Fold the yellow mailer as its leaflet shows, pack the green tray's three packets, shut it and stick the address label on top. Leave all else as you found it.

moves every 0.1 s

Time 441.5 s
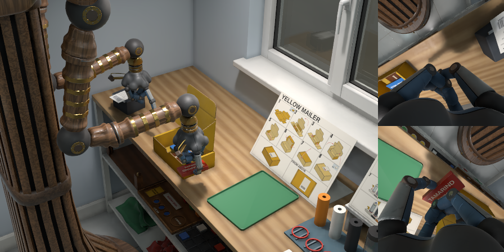C533 R499812662506600503456500590053t500472675i474496612m500544685r525511614e403746612 L440809769500600500425500566066t500476641i475502599m501391679r526489609e355748710

R468499545500481500500
R472499552500492500500
R475500555
R477500555
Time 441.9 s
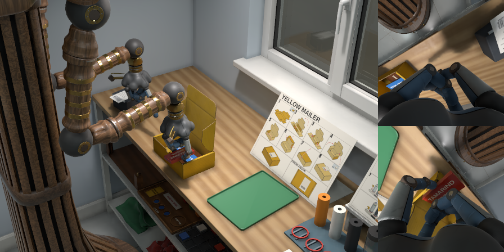C533 R487812685506600503445501583053t500472675i474496612m500544685r525511614e405747612 L440809769500600500425500566066t500476642i475502599m501391679r526489609e355748710

R488499556
R502499555
R516506547
R523515536
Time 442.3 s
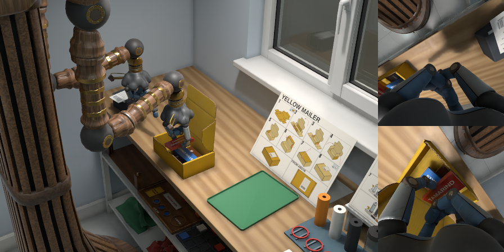C533 R489814708506600502445501583053t500471675i474496612m500544685r525511614e421749621 L440809769500600500425500566066t500476642i475502598m501391679r526489609e355748710

R518523521
R507528506
R500526499
R500518497
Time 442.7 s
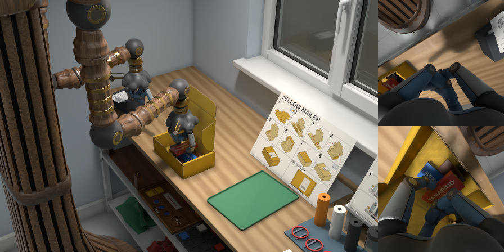C533 R492826712506600503445501583053t500471675i474496612m500544685r525511614e428749625 L440809769500600500425500566066t500476642i475502599m501391679r526489609e354748709

R501509498
R501503499
hold
hold
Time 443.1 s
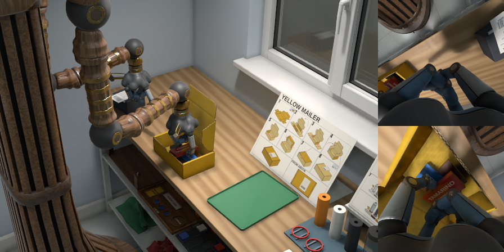C533 R492827711506600503445500584053t500471675i474496612m500544685r525511614e428749624 L440809769500600500425500566066t500476641i475502599m501391679r526489609e355748709

hold
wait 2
R500500498
hold
hold
